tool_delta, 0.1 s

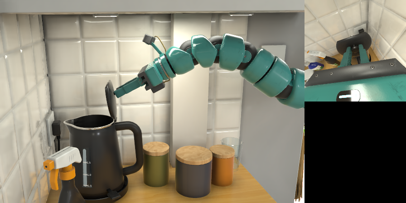R -87 194 801, -87 48 7, 8 0 100, 23. Camera 489, 0 27 96, 100 1 0

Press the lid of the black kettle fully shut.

R499501500500500500499
